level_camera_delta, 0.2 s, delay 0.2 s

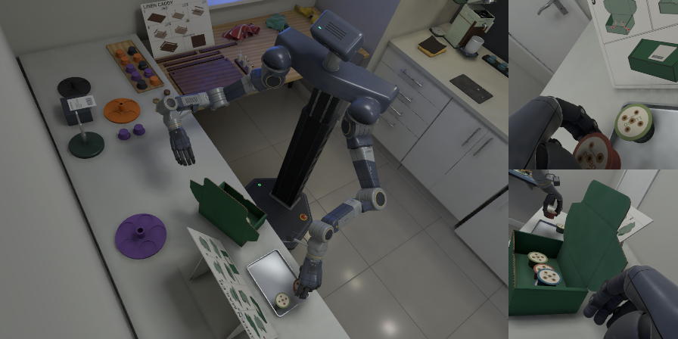R -72 1179 920, 34 91 -24, 27 -34 -90, 24, tips 15 27 124, 21 67 125, 5 66 125, -13 67 122, -28 69 109. L 378 1259 435, -2 99 -14, 16 14 98, 39, tips 15 -18 124, 24 -73 125, 6 -72 125, -10 -40 61, -21 -40 56. Base. Camera 1334, 13 79 60, 99 -16 0

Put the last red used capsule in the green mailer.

R500500500500500500499t500500500i500499500l500500500 L478466551500509500485t500490499i500505499m500506499r500499496l500499497 B500500500
